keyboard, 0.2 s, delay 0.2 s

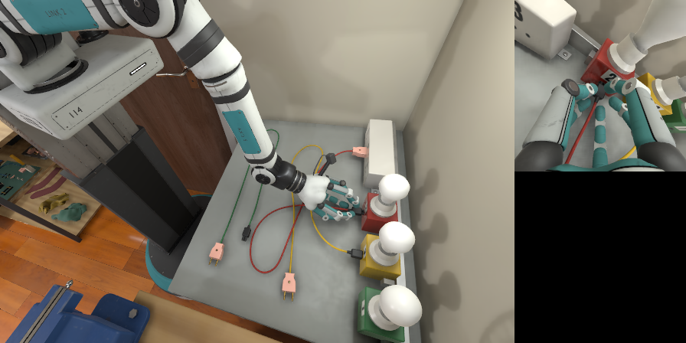R 166 587 313, 83 49 -26, -43 27 -86, 29, tips 0 -21 147, 22 -7 147, 13 18 147, -15 20 147, -23 -8 147. Camera 633, -12 78 62, 99 15 0

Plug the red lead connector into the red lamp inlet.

> d1 x10 thumb 0 2 0 index -1 1 0 middle -1 -1 0 ring 1 -1 0
